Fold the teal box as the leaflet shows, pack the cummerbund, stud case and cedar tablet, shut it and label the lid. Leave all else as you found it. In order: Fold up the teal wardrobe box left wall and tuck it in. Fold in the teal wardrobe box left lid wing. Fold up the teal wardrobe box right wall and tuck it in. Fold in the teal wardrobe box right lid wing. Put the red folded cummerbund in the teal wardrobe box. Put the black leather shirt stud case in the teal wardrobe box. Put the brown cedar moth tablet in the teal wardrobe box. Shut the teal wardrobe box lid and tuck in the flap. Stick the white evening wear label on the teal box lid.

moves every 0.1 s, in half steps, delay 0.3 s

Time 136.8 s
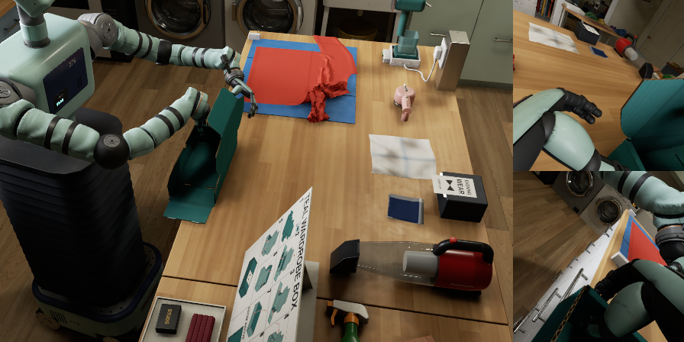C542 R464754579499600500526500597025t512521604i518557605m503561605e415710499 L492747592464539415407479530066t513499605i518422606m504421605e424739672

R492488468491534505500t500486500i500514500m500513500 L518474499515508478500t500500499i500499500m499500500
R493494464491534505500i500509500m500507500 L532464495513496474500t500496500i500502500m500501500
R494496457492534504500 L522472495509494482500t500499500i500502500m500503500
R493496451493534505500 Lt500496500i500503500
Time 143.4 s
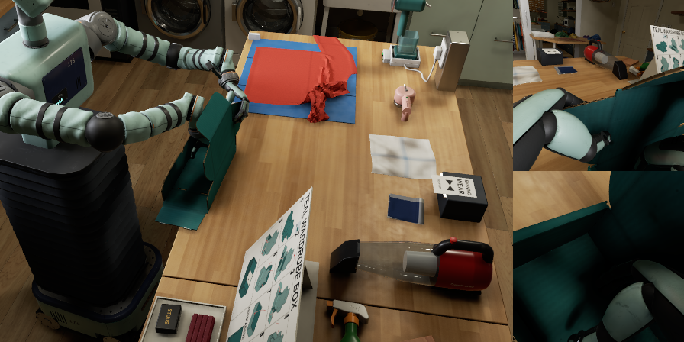C542 R468763549463593503593537494063t512503605i519580605m503578606e416695494 L489737566469562428408501540000t514461601i518450603m503449605e436737658

Ri500497500 L514498547t500499500i500500499m500499500
L519500556t499505500i500495500m500495500
Ri500496501 L526502564t499519503i500485502m500489501
Ri500495501 L532502553t499514503i501491502m500494501
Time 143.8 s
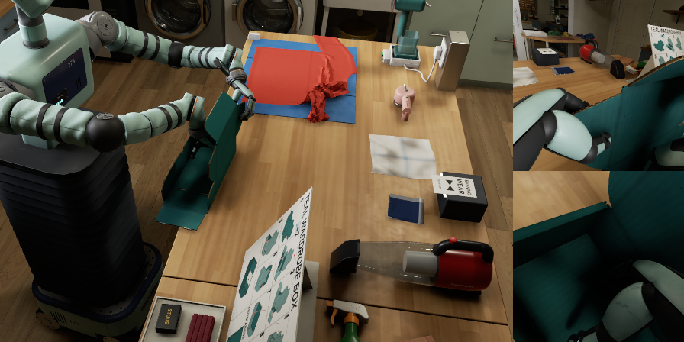C542 R468763549463593503593537494062t512503605i519579605m503576606e416695494 L493737571466562429410500544002t514463601i517449603m503448604e436735661

L540502529t499515502i501490501m500492500
Ri500494501 L537500511t500511501i501494500m500494500
L517498501t500509501i500496500
Ri500493502 Li500499500
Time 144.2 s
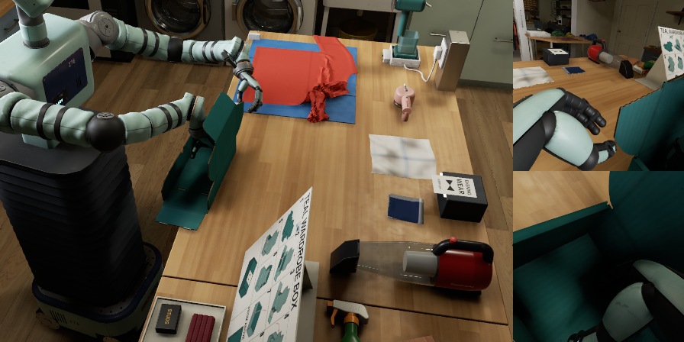C542 R468764549463593503593537494062t512503605i518579605m503576606e416695494 L500737584466561429410500544026t513477603i517438605m503439605e436733663

Li500501500
hold
Ri500492501 L510498490t500501500
L533496478
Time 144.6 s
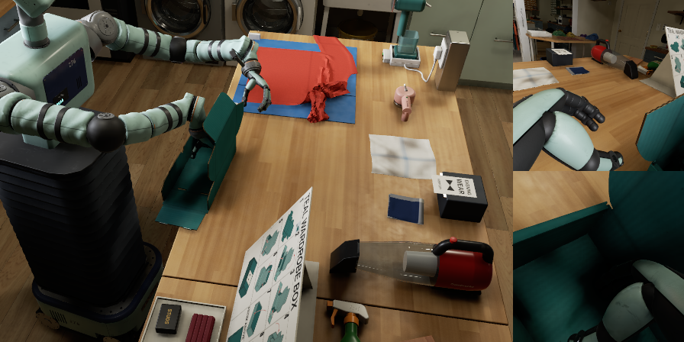C542 R468763549463593503593537494061t512503605i518578605m503575606e416695494 L503738584466562429410500544041t513487604i518433605m503434605e437732662

L534498463
Ri500491500 L514498450
Ri500491500 L493496451500498500500
L478494457
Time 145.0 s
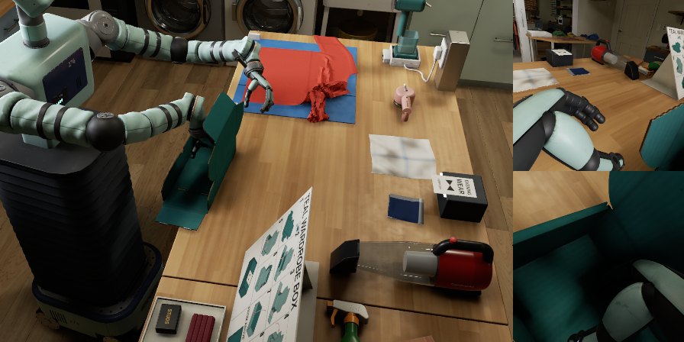C542 R468763549463593503593537494061t512503605i518578606m503575606e416695494 L508737581465561429410500544041t513488605i518434605m503434605e441731656

L469494475
Rm500504501 L466498498
Ri500502501 L466500511e481516521
Ri500503501m500506501 L463500511
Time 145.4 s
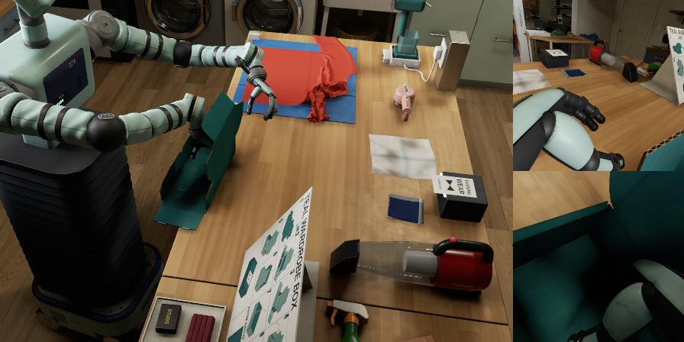C542 R467764549462593503592538494055t512503605i518569605m503572604e416695494 L506737572466561429410500544042t513488605i518434605m503434605e442732654

Ri500505501 L461500505
Ri500506500m501507501 L460498499
Ri500507500m501508501 L462500493
Ri500509500 L465500483
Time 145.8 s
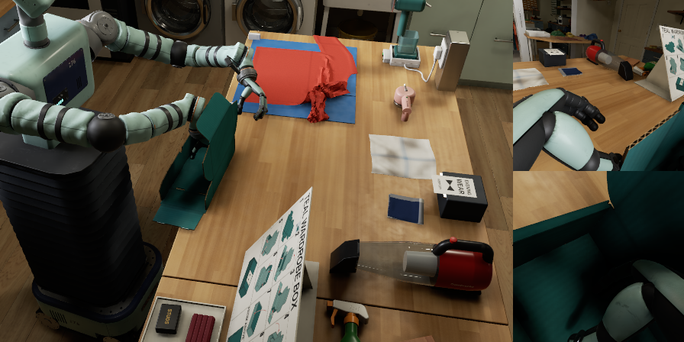C542 R467764549462592503592538494055t513503605i518569606m503572605e416695494 L498738574466562429410500543041t512487604i518434605m503434605e437735659

Ri500509500m501508502 L468500472t501499500i500501500
Ri500510500m501509502 L471500462t502493500i500505500m500502500
Ri500511499m501509501 L476500456t503485498i500509499m500505499
Ri500512499 L486498450t504475493i499515497m500509498
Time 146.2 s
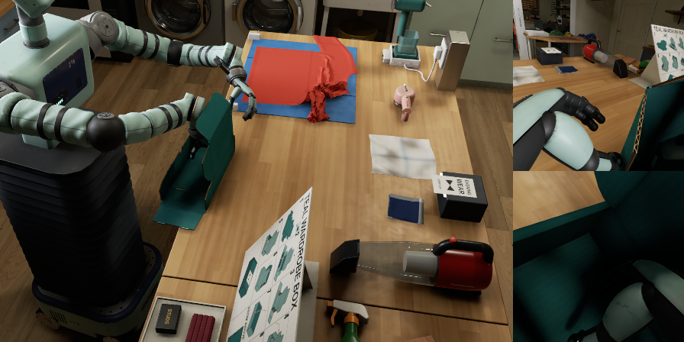C542 R467764549462592503592538494056t513503605i518570606m503574605e416695494 L490738572466561429410500543040t511486604i518434605m503434605e435736662

Ri500513498m501509501 L495500455t503477493i499514497m500509498
Ri500514498 L497500465t504477491i500515496m500509498
L500498474t503484494i500513496
Ri500516499m501510502 L502496481t503486495i500514496m500507499
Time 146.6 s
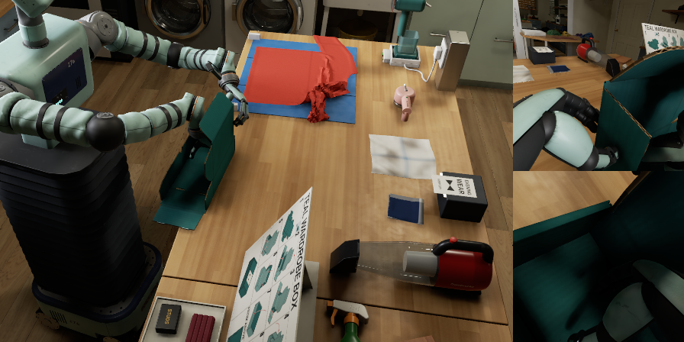C542 R467764549462592502592538494057t513503605i518571606m503575605e416695494 L486738563466562429410500543018t512472602i517443604m503440604e437737657

Ri500516498 L503496487t503487495i500513496m500506499
Ri500517498 L503496487t503485494i500514495m500506499
Ri501517497m502510501 L503498490t504483492i500515494
Ri501517497 L503498492t504482492m501505499
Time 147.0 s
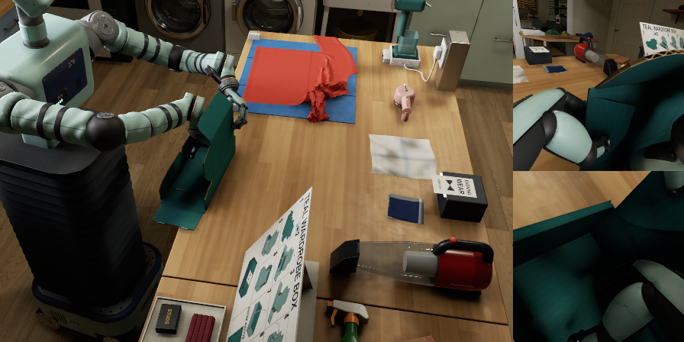C542 R467764549462592502592538494058t513503605i517572606m503575605e416695494 L487738559466561429410500543002t512464600i517450603m503449602e438737655

L503498492i500514495
Ri501517497 Lt504484493i499513495
Rm503508501 L498498493t502492497i499506498m500502499
Ri502516497 L495498493t499500500i500500499m499500500
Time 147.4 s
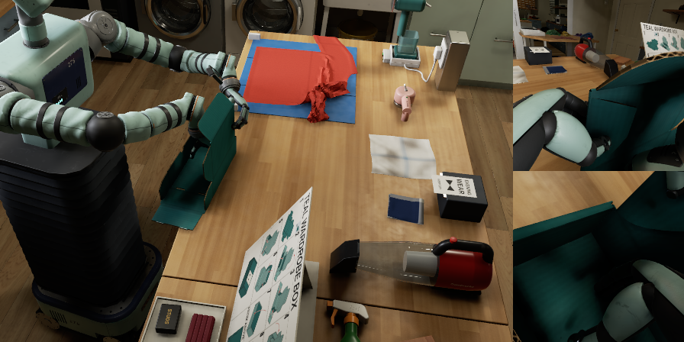C542 R467764549462593502592538494060t513503605i517575606m503577605e416695494 L488738559466561429410500543001t512465601i518451603m504451603e438737654

Rm503507501 L492498494
L492500497t501500500i500499500m500499500
Ri502516496 L496500502t501499499i500501500m500500499
Rm502506501 L498500506t501500499i500499500m500499499
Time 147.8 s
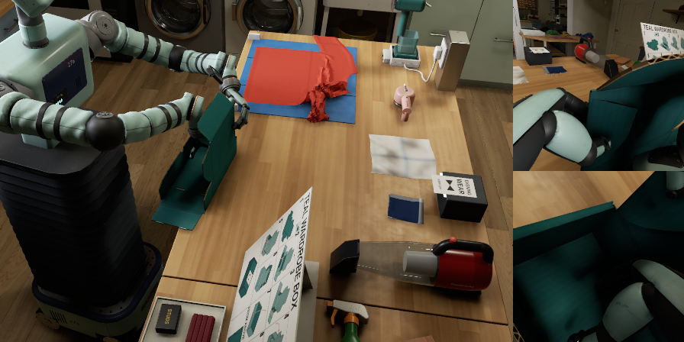C542 R467764549462593502592538494061t513503605i517575606m503577605e416695494 L487737558466561429410500543004t511466602i518450603m503451603e438737654

L497500513t501505500i500495500m500495500
L500500523t502512501i500489501m500490501
L504500531t502511502e489502517
Ri501512498m501505502 L507500539t502515502i499488501m500489501e487502520
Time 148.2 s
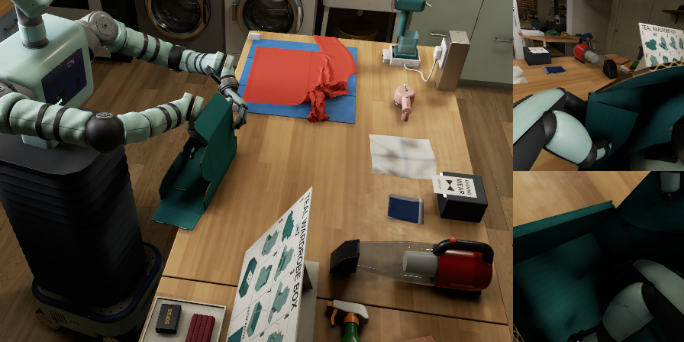C542 R467764549462593502592538494062t513503605i518577605m504577605e416695494 L486737559466561429410500543009t511469602i518448604m503448603e437737656

Ri501510499 L509500550t501508501i500494501m500495501
Ri501509499 L513500564t500507501i500495501m500495501
Ri501509499 L512500556i500499500
Ri501508499 Lt500502500i500501500
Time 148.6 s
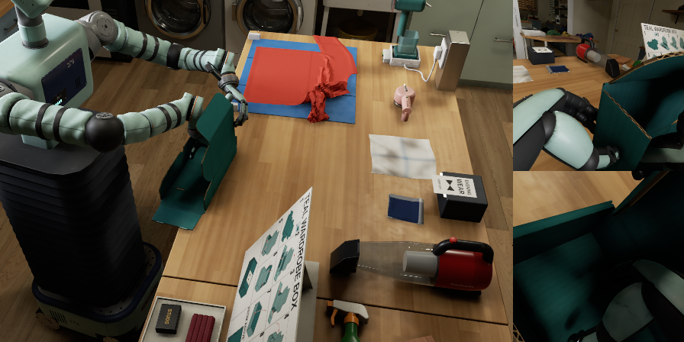C542 R467764549463593502593537494063t512503605i518580604m504577605e416695494 L487738567466561429410500543036t513484604i518435605m503436605e434737661

Rm501505501 L502500504
Ri501507499m501505500 L501498498
hold
Ri501506500
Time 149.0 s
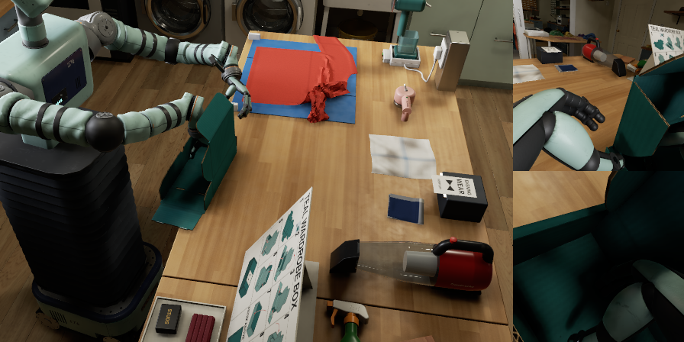C542 R467763549463593502593537494062t512503605i518579605m504577606e416695494 L488738576466561429410500543043t513488605i518433606m503433605e432736665

Rm500505500
Ri501505500m500504500 L503500500
Ri502505499 L503502500
hold
Ri503504499m500503500
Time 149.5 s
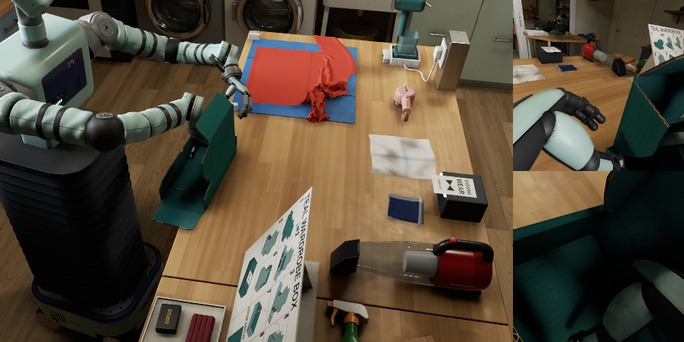C542 R467763549463593503593537494062t512503605i517578606m504578606e416695494 L489738576466561429410500543042t513488604i518434606m503433605e432736665

Rm500503500
R490512500t500498500i503505500m500504500 L496498505503502500500t500503500i500497500m500498500
R483478499499500507500m499505500 L475498529515506494500t500508500i500492500m500492500
R473440492502502504500 L452496551529510490500t500512500i500488500m500488500
R461422469506506492500i500498500m499499500 L441496555533510488500
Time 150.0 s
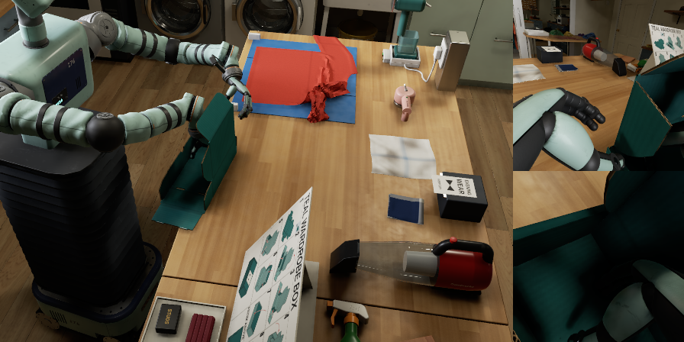C542 R467764549463593503593537494062t512503605i517578605m504577605e416695494 L489738576466562429410500544042t513488604i518434606m503433605e432735666

R447430445509510482500t500502500i498496500m500498500 L438498546532508485500e480462545
R449452426516506480500t500503500i498493500m500495500 L444500529534506483500e485468532
R459474417522500479500i499494500m500495500 L450506514534504483500
R466486417523492480500t500499500i500498500m500499500 L456512501532500482500
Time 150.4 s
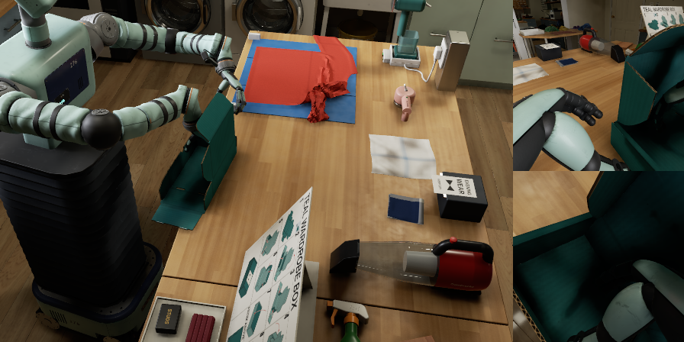C542 R462752545467594507594534492067t512501605i519581605m503580605e410684480 L480739587468577445413498549065t513499604i518422606m503422605e427727678

R471492424524486483500t500506500i500495501m500498500 L461516492532496479500
R473494428522484485500t500501500i500499500m500498500 L461518482529494477500
R475498429522482485500t500504500i500496500 L460520471527494475500
R479502427524482483500t500499500i500501500 L461516446529496480500e557518431
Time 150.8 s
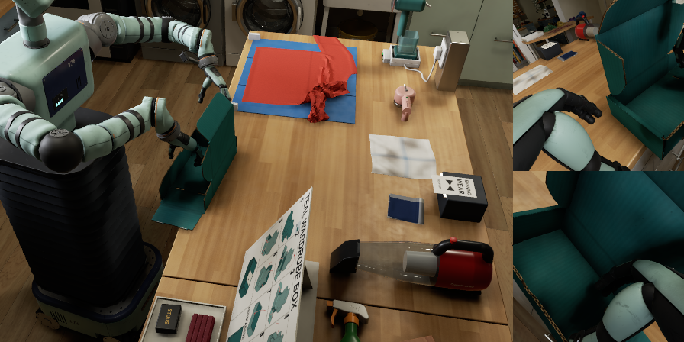C542 R453747528482596522598519498060t512503605i518575605m503576605e392687457 L469742590480592467413498549067t513500604i518421606m503421605e427721681

R485508422524482483500 L464512423530496485500e580520392
R499518418521480483500 L465506406527496491500e584512368
R511524422518482484500 L469502397522498497500t500498500i500501500m500502500
R510514452510488490500 L488502399518500512500t500495501m500501500
